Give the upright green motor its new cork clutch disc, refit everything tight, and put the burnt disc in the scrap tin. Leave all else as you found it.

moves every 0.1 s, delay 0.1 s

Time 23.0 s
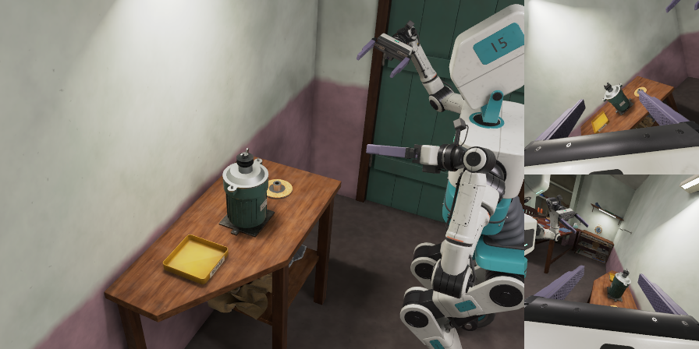C535 R593698701443512419419474553128e673750737 L576698562428530563569543558128e612745487

hold
R500498500 L500498500
R500494500e500494500 L500494500e500494500
R500489500e501488500 L500489500e500489501
R500483500e501483500 L500483500e500484501
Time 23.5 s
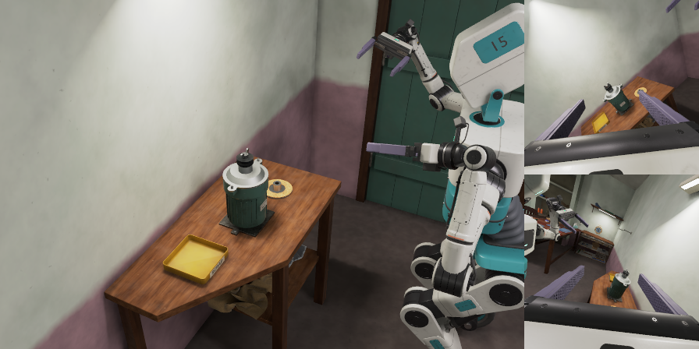C535 R593695701443512419419474553128e673747737 L576695562428530563569543558128e612742487

R500478500e500479500 L500479500e500478500
R500474500e498475501 L500474500e501473498
R500475500e498476501 L500475500e501474498
R500479500e499479500 L500478500e500478499
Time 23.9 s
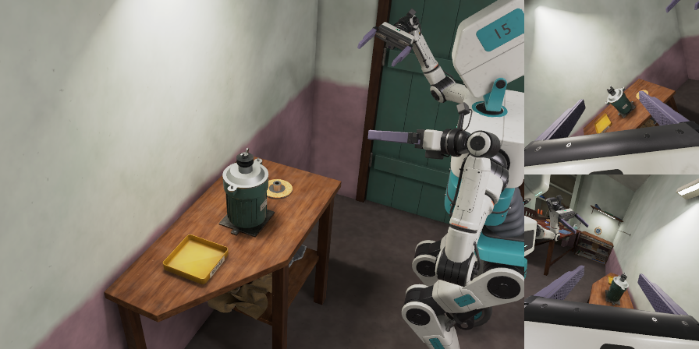C535 R593685701443512419419474553128e672739737 L576685562428530563569543558128e612733487

R500480500e500481500 L500480500e500480500
R500481500e500481500 L500481500e500482500
R500481500e500481500 L500481500e500481500
R500482500e500481500 L500481500e500482500
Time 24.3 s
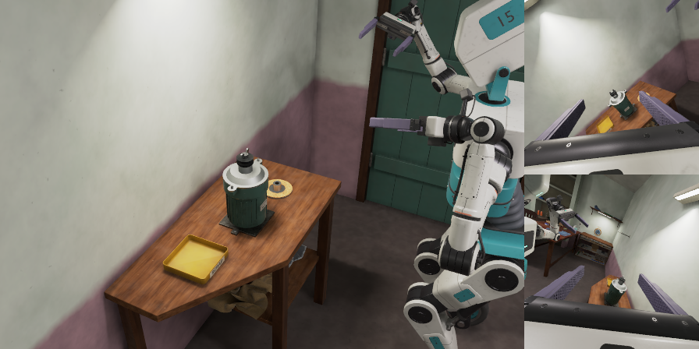C535 R593676701443512419419474553128e672730737 L576677562428530563569543558128e613724486

R500481500e500481500 L500480500e500481500
R500481500e501481500 L500482500e500482501
R500481500e501481500 L500482500e500482501
R500481500e500481500 L500481500e499481501
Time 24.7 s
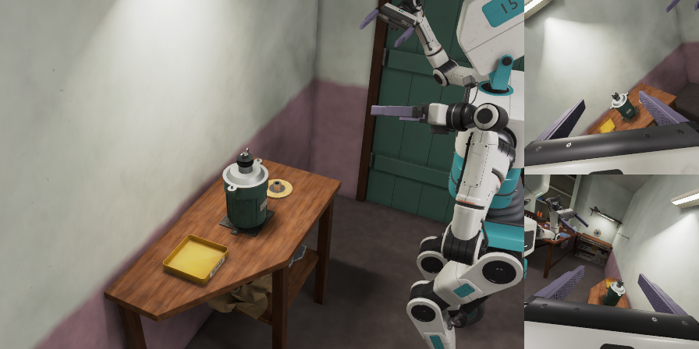C535 R593668701443512419419474553128e672721737 L576668562428530563569543558128e613715486

R500480500e499480500 L500480500e500480500
R500480500e500480500 L500480500e500480500
R500480500e500480500 L500480500e500480500
R500481500e501481500 L500481500e500481500
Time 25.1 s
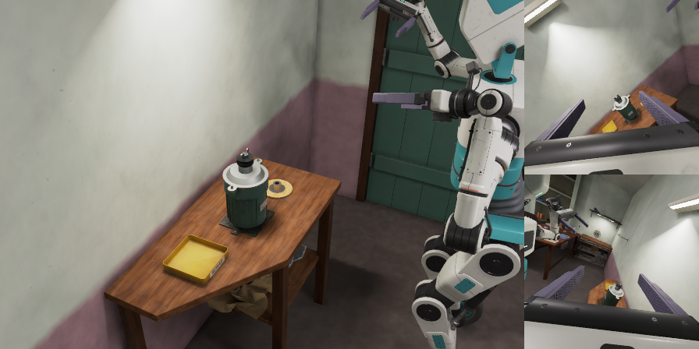C535 R593659701443512419419474553128e672713737 L576659562428530563569543558128e613707486

R500483500e501482500 L500483500e500483501
R500487500e502485499 L500486500e498488503
R500492500e502490499 L500492500e498493503
hold
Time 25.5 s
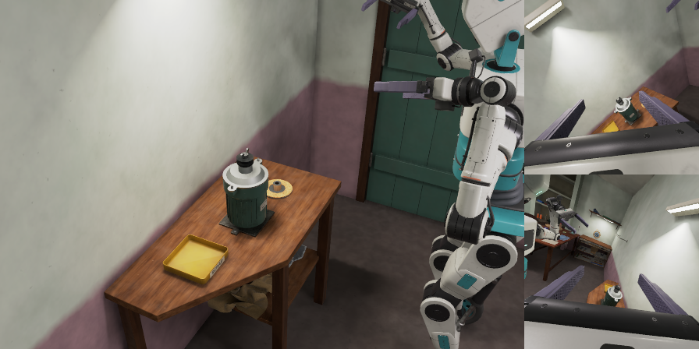C535 R593652701443512419419474553128e672705737 L576652562428530563569543558128e612699487

hold
hold
hold
hold
B502500501
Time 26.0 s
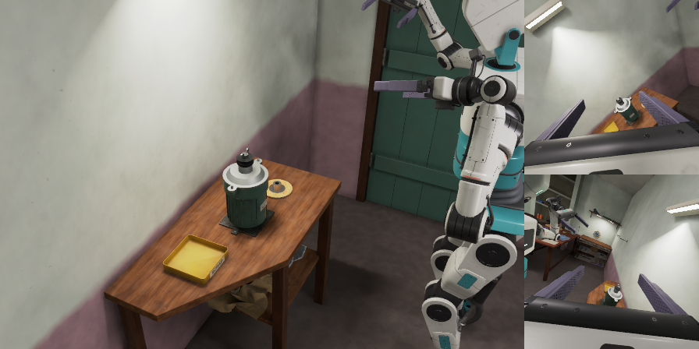C535 R593652701443512419419474553128e673704737 L576652562428530563569543558128e612699487

B510500504
B523500509
R497501501 B536500514
B547501518
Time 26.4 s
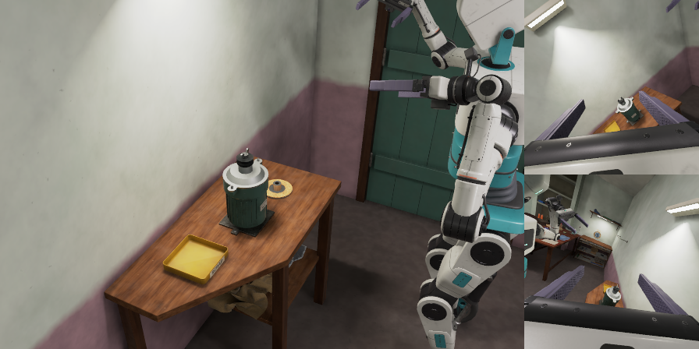C535 R583652701445512417418474551128e661704740 L569652562426529561567543560128e607699489

B555501521
L499500499 B559501524
B561502525
B560502524
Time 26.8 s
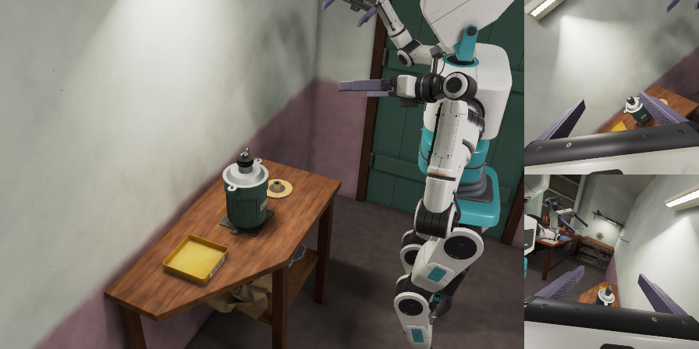C535 R555652702450512414415474546128e636704745 L551652562423530556563543564128e595699491

B556501522
B549501519
L501499501 B539501516
B527500511
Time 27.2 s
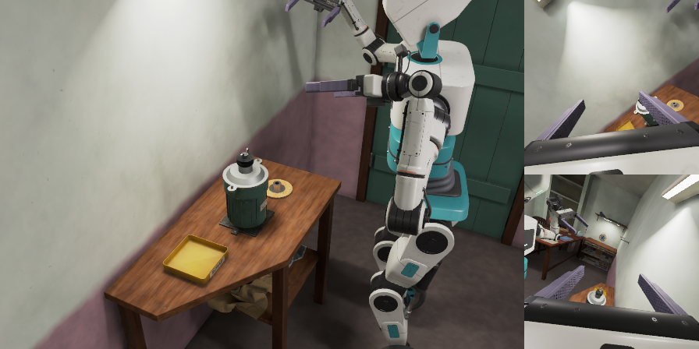C535 R526652702456512411412474540128e603704749 L530652561419530551559543568128e579699493

B514500506
L503499500
hold
hold
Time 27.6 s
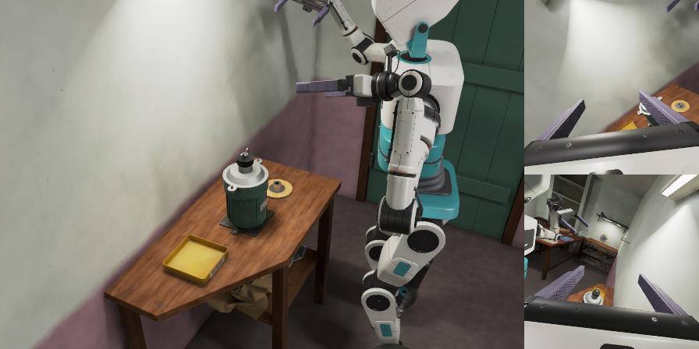C535 R520652701458512410411474538128e592704750 L527652561419530550558543569128e575699494

hold
hold
hold
hold
R498508496501501498460 L496501506501503500460
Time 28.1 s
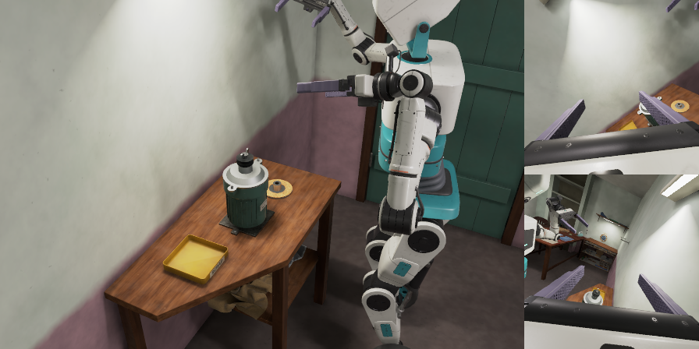C535 R520652701457512410411474539128e593704750 L527652561419530550558543569128e575699494

R496517492503502497460 L492503514501506499460
R493529487504502494460 L487505523502510498460
R492539482506503492460 L483506531503514498500
R490546479507504491477 L480507536504517498460
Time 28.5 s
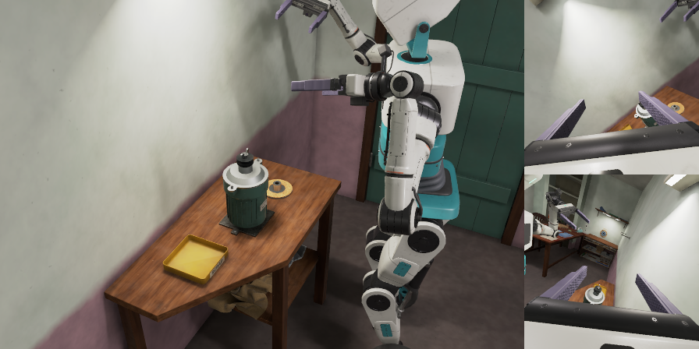C535 R519659697456518412411477540105e594706750 L523653567424530557565541564116e574700494

R489549479507504491500 L479508538505518497468
R488551480507504491500 L479509539504519497500
R488549482507504491500 L480510538503518498500
R492535487506503494500 L485508527502513499500e502477495
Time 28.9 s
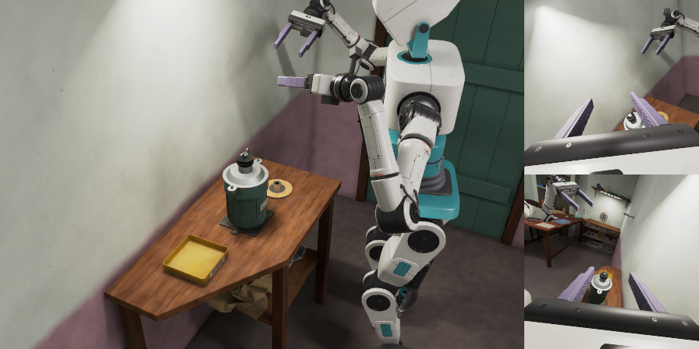C535 R514681688454533418411485543082e598710750 L514657583444530577582534546085e574698494

R495521492504502496500 L491505516501508499500e507476493
R497515495502502497500 L494503512501506499500e507476494
R497515495502502497500 L494504512500506499500e501479497
R496515495502501497500 L493504511500505499500e498484498
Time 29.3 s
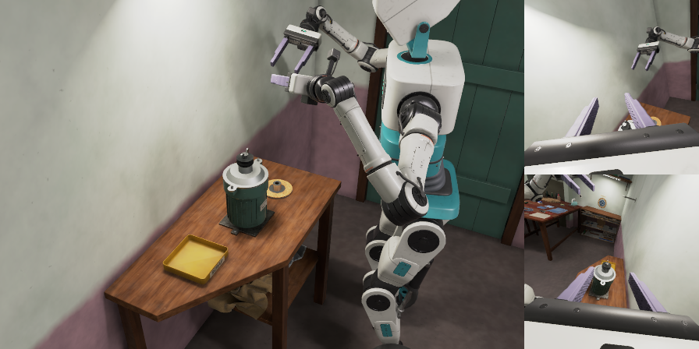C535 R511693684454542422412489546082e599712749 L509660592457530585589532534063e576687491

R496515495502501498500 L492503509501504499500
R494520493503502497500 L489507514500507499500
R490535489505503494500 L484515526497512498500
R487548486506504492500 L479522534495516496500
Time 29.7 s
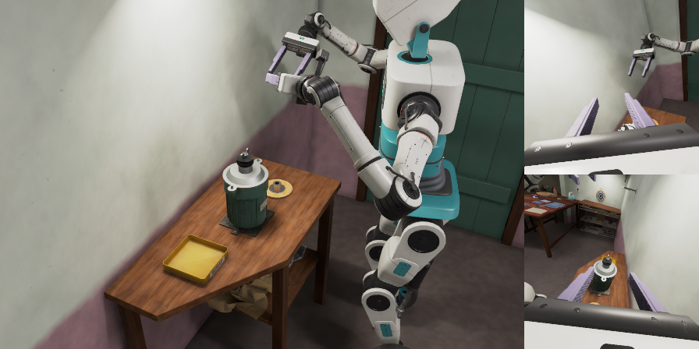C535 R508702680454548425413491548082e597714747 L505663599468531590593530523063e562691498

R486552486507504491500 L478527535492516496500
R487550486507504492500e488512487 L480529532489515497500
R487547488506504493500 L482531527487513498500
R489541490505504494500 L484534522486511499500
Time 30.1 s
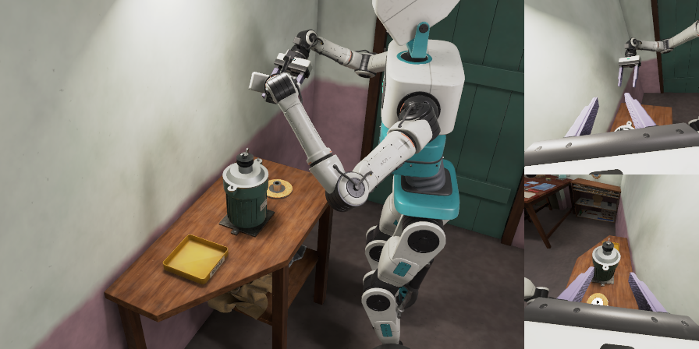C535 R503722675457560432415497552082e594718744 L496673612490542590596526499063e544695513

R492530493504503495500 L486535517484509500500
R495518496503502497500 L487534513483507500500e481486526
R497507499 L488533510482505501500e484485524
L490533506482504502500e486486523
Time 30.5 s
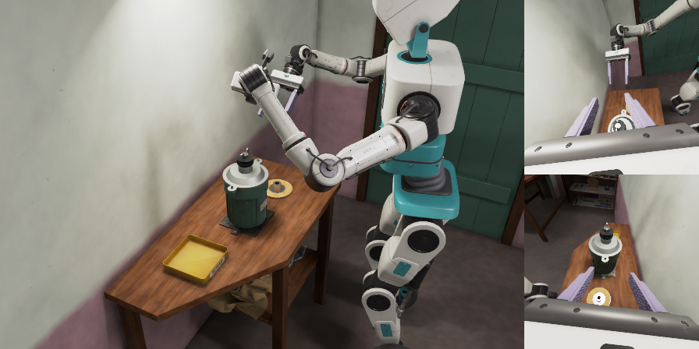C535 R499736671459567438417500555082e591721740 L490688621504562578595522478063e532691527

L491532504482503502500
L492531502481502502500
L493531501481502503500
L493531500482502503500
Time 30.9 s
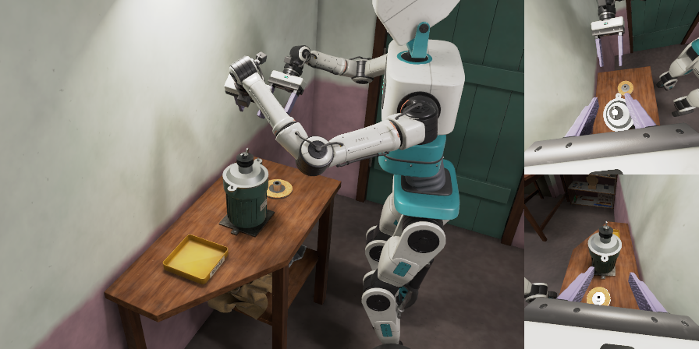C535 R499736671459567438417500556082e590721740 L486703623506582557593516467063e527685537

L493530500482502503500
L493530500481502503500
L493529500481502503500
L493529500482502503500
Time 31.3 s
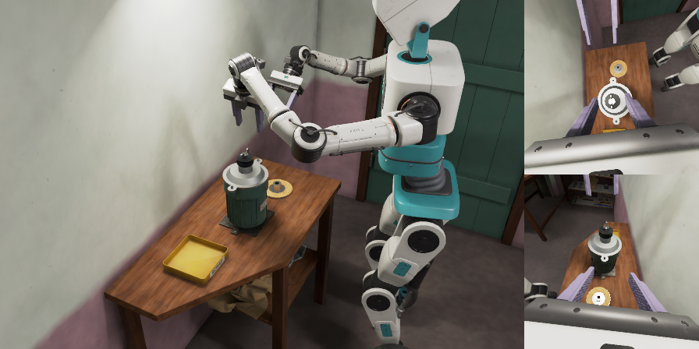C535 R499736671459567438417500556082e590721740 L483717623504595532591510460063e524682548

L493527500483502503500
L494523500485501502500
L495516500489501502500
L497510500493501502500
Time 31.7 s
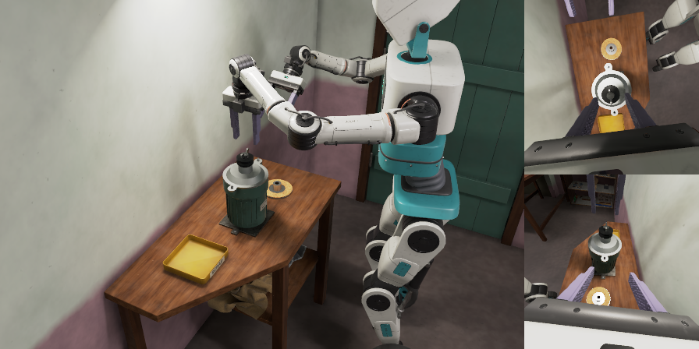C535 R499736671459567438417500556082e590721740 L480728623501600506590501456063e522680560

hold
L500500500500500500500
hold
L500500500
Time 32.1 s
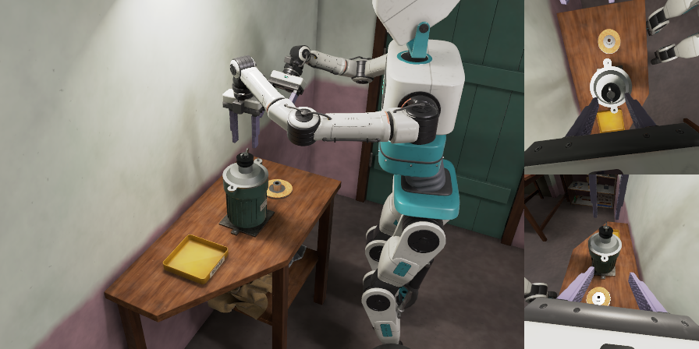C535 R499736671459567438417500556082e590721740 L479731623500600500589500455063e522680563

hold
hold
L499507500
L498514500
L498520499
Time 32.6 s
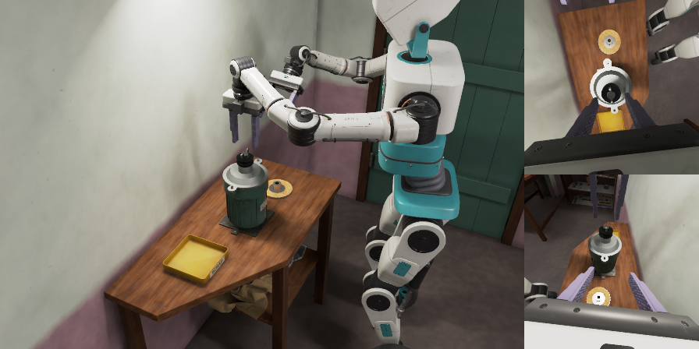C535 R499736671459567438417500556082e590721740 L479732623500600500589500455063e522681563

L499524499
L500522500
L500516500
L500508500
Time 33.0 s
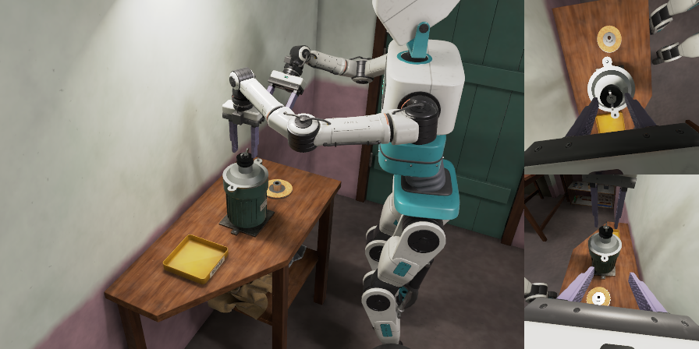C535 R499736671459567438417500556082e590721740 L478741623500600500589500455063e522685563

hold
hold
L500500500500500500460
L500500500500500500460
L500500500500500500460
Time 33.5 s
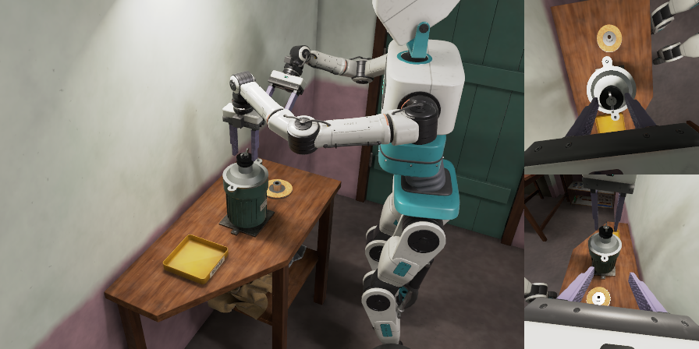C535 R499736671459567438417500556082e590721740 L478743623500600500589500455063e522686562

hold
L500500500500500500460
hold
hold
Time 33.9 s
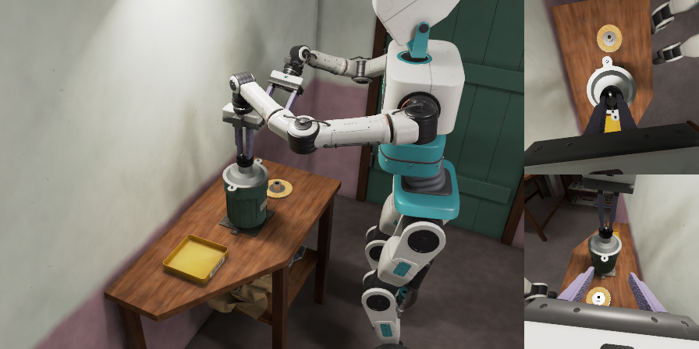C535 R499736671459567438417500556082e590721740 L478743623500600500589500455023e522686562

hold
hold
hold
L500500500500496500500
L500500500500477500500
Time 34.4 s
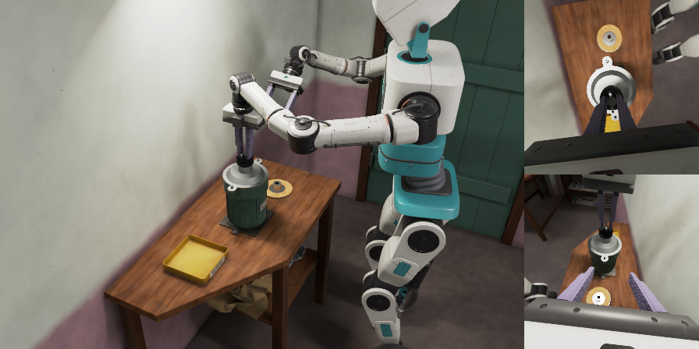C535 R499736671459567438417500556082e590721740 L478743623500600500589500455022e522686562

L500500500500457500500
L500500500500448500500
L500500500500446500500
L500500500500445500500
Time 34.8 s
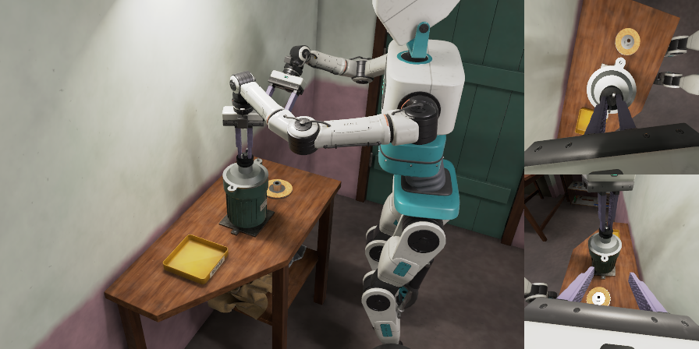C535 R499736671459567438417500556082e590721740 L478743623500600500600500507021e522687563

L500500500500445500500
L500500500500446500500
L500500500500450500500e500505503
L500500500500469500500
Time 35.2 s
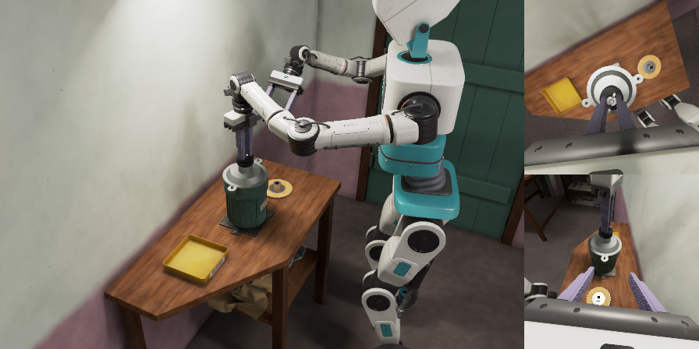C535 R499736671459567438417500556082e590721740 L478743623500600500563500578021e522688563

L500500500500489500500
hold
hold
L499500500500500500540
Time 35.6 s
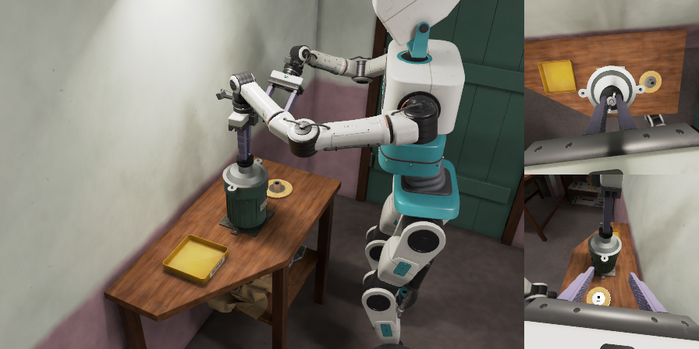C535 R499736671459567438417500556082e590721740 L478743623500600500539500592021e523689563

hold
hold
hold
L500500500
hold
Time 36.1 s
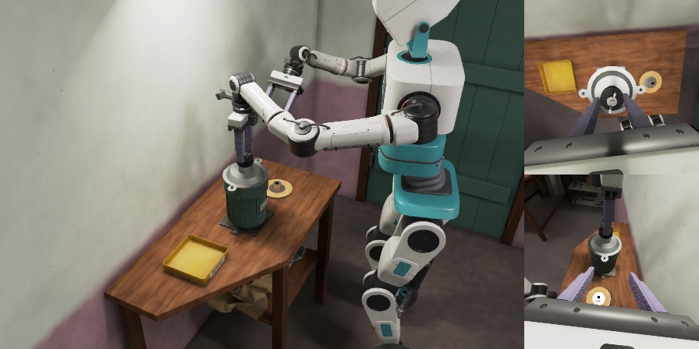C535 R499736671459567438417500556082e590721740 L478743623500600500538500592061e523689563

hold
L499497496500502500500
L497495493500503500500
L495496495500503500500
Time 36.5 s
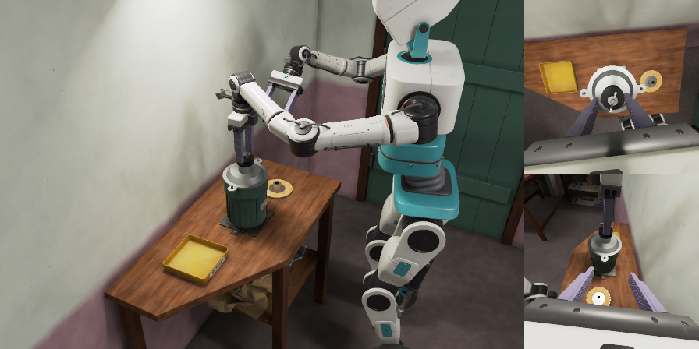C535 R499736671459567438417500556082e590721740 L478742622500600500540500592061e522689563

L492499498500503500500
L482500499500503500500
L473500495500503500500
L478499486500504500500
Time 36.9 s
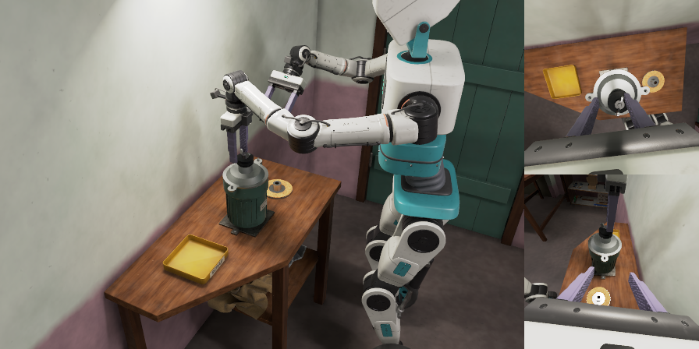C535 R499736671459567438417500556082e590721740 L472742620501600500544500590061e522687565

L489499477500503501500
L504500472500503501500
L518500475500503500500
L528500486499503500500
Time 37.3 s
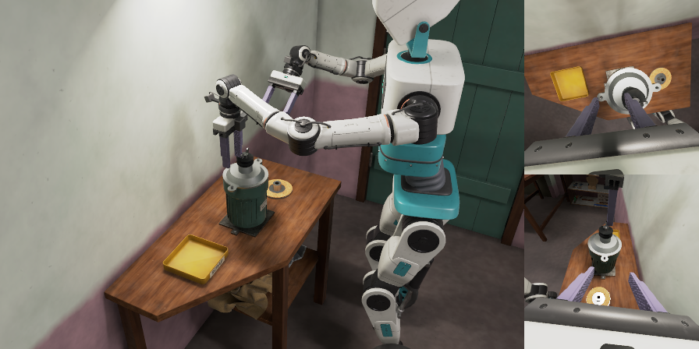C535 R499736671459567438417500556082e591721740 L470742611500600501549499587061e522686561

L531500499499504500500
L523500514500504499500
L510500525500503499500
L494500529500504499500
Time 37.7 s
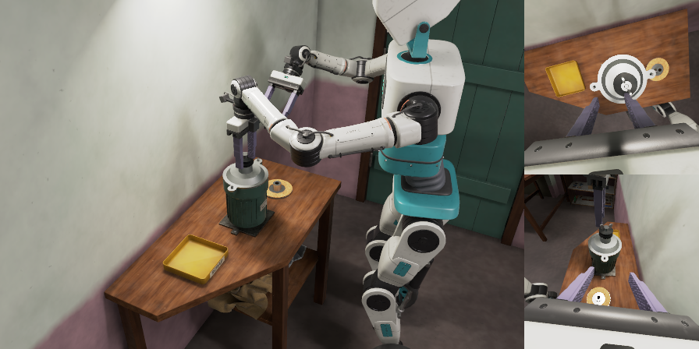C535 R499736671459567438417500556082e590721740 L480742612500600500553500585060e524689552

L481500527500504499500
L472499517501503500500
R500501500 L468499504501503501500
L476500488500503501500
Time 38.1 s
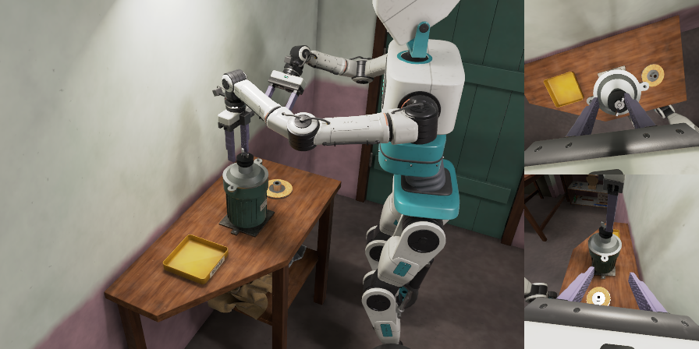C535 R499736671459567438417500556082e590721740 L471741621501600500558499582061e522686566

L487500477500503501500
L502500471500503501500
L517500472500503500500
L527500483499503500500
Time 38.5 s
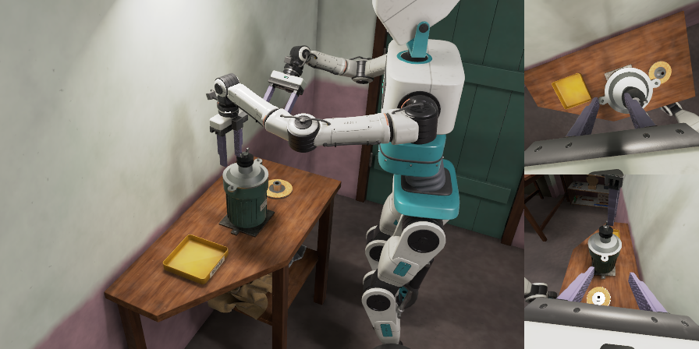C535 R499737671459567438417500556082e591721740 L468741613500600501562500579061e522685563

L530500497499503500500e504512479
L523500513500504499500e501507498
L512500524500504499500e498501515
L497500529500504499500
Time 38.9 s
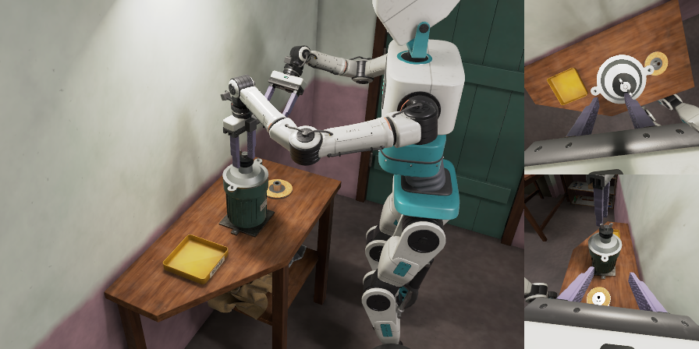C535 R499737671459567438417500556082e591721740 L478741613500600500565500576060e523689553

L483499529500503499500
L473499519500503500500
L469499506500503501500
L476500488500503501500
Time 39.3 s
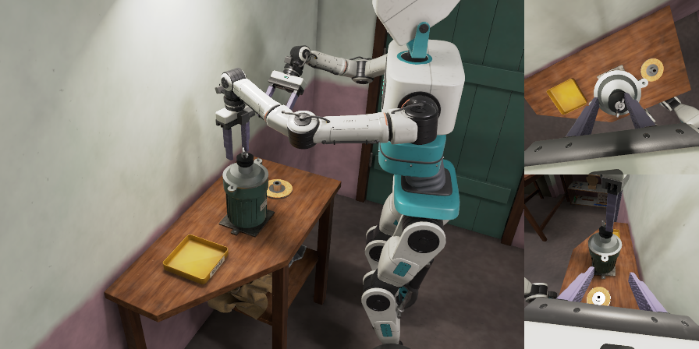C535 R499737671459567438417500556082e591721740 L471741623501600499569500572061e522686568

L486500477501503501500
L500500470500503501500
L513500471500503500500
L513501481
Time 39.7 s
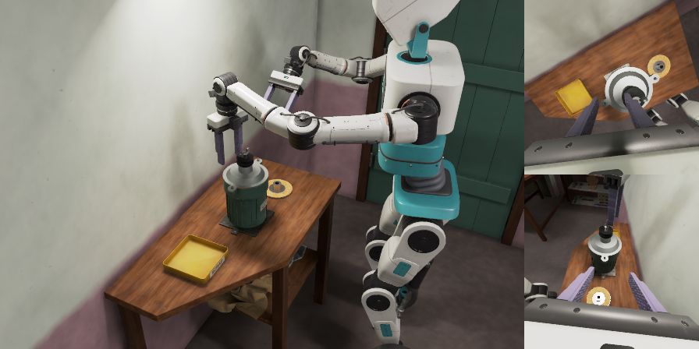C535 R499737671459567438417500556082e591721740 L467741614500600500573500569061e522684565

hold
L502500500
hold
L502500500
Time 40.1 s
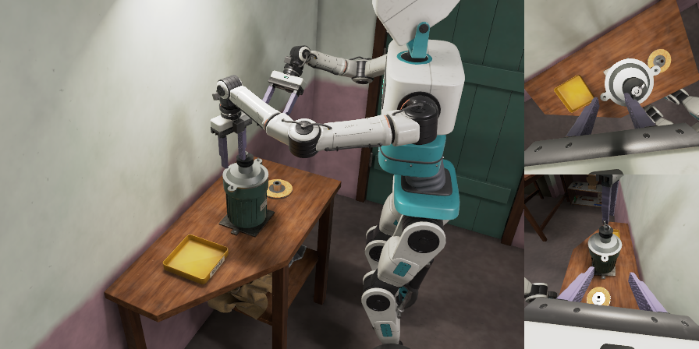C535 R499737671459567438417500556082e591721740 L470741610500600500573500568061e522686558

L513500500500502500500
L524500502500503500500
L522500512500503500500
L512499523500504500500
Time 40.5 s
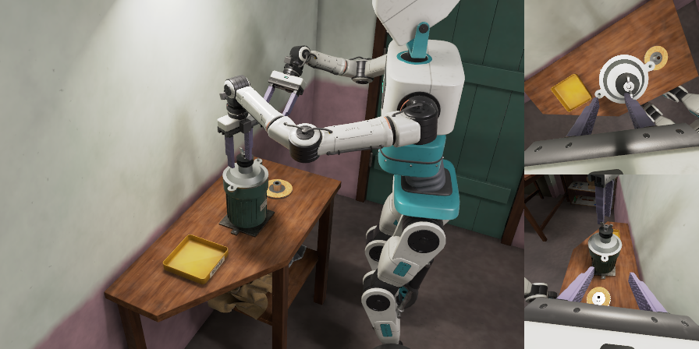C535 R499737671459567438417500556082e591721740 L476741611500600500575500566060e523687554

L498499531500504499500
L485499531500504499500
L475499522500504500500
L470500507500503501500
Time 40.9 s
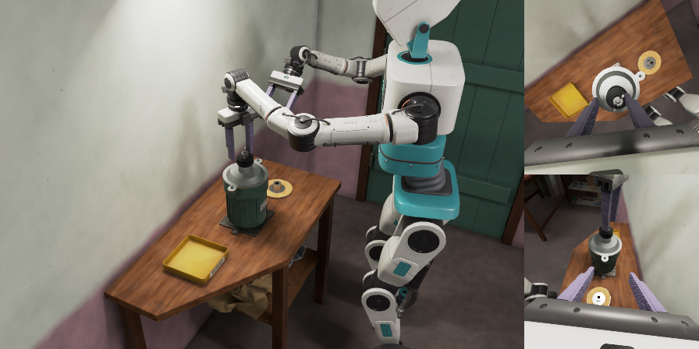C535 R499736671459567438417500556082e590721740 L474741623501600500579499561061e522686565

L475500490501503501500
L485500478501503501500
L498500470500503501500
L513500470499503501500
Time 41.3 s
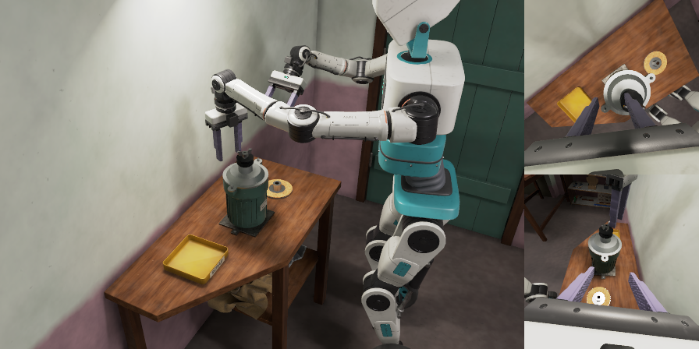C535 R499737671459567438417500556082e591721740 L466741616500600500582499557061e522683567

L524500479499503500500
L528500493500503499500
L523499511500503500500
L515500524500504499500
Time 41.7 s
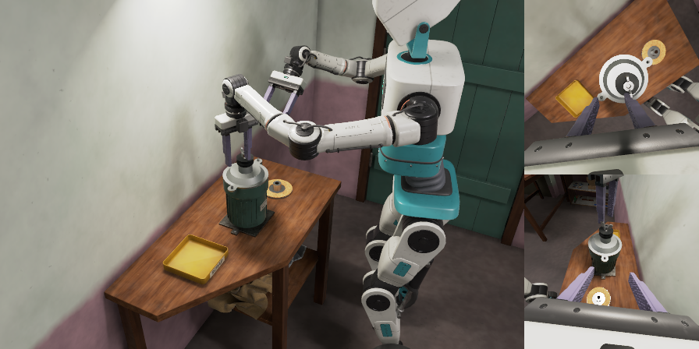C535 R499736671459567438417500555082e590721740 L474741612499600500584500554060e523686556

L501500531500504499500
L487500532500504499500
L476500523500503500500
L471500508500503501500
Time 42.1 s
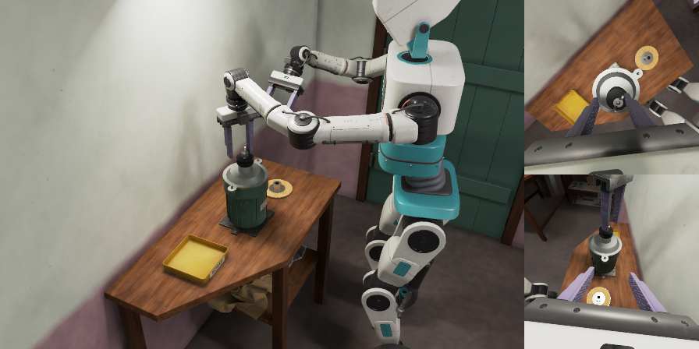C535 R499737671459567438417500556082e591721740 L471741625501600500587499549061e522684571

L476499490500503501500
L484499478500503501500
L497500471501503501500
L511500471501504500500
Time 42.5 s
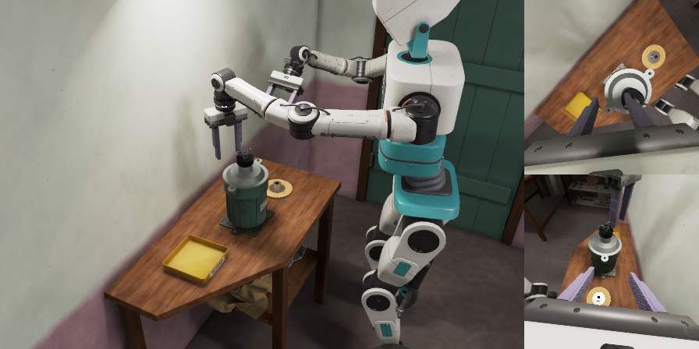C535 R499736671459567438417500556082e591721740 L465741619500600500589500545061e522682574

L522500480500503500500
L527499494499503500500
L523500511
L517500522e500506510
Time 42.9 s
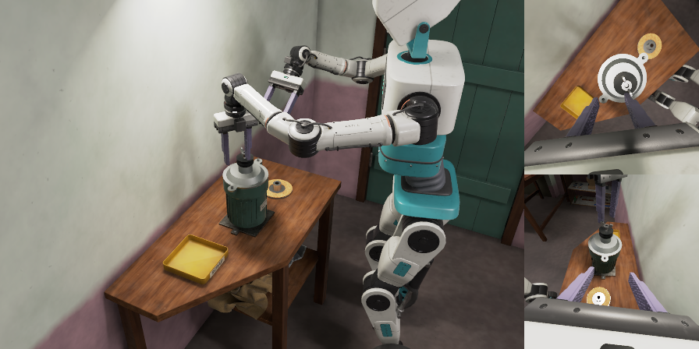C535 R499736671459567438417500556082e591721740 L475740614499600500591501541061e522685557

L515500519
L513500511
L504503509
L497506512
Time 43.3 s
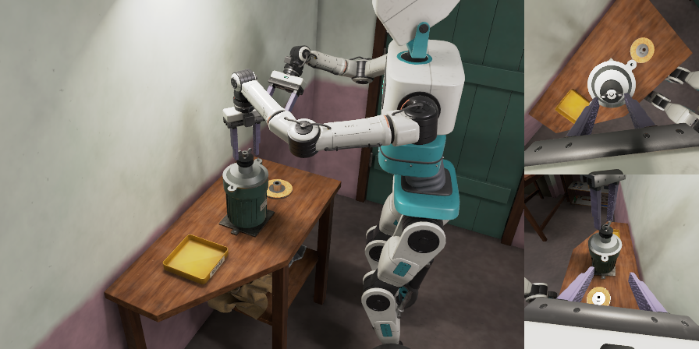C535 R499736671459567438417500556082e591721740 L480741620500600499591500541061e522687559

L496504509
L498501503
hold
hold
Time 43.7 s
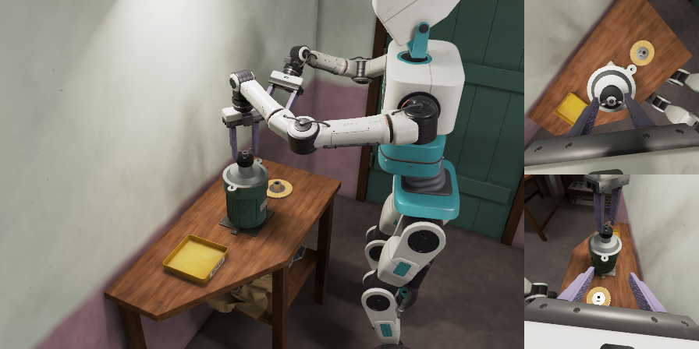C535 R499736671459567438417500556082e591721740 L478742622500600499591500541061e522687563

hold
L500500500501500500484
hold
L500500500500500500500
L500500500
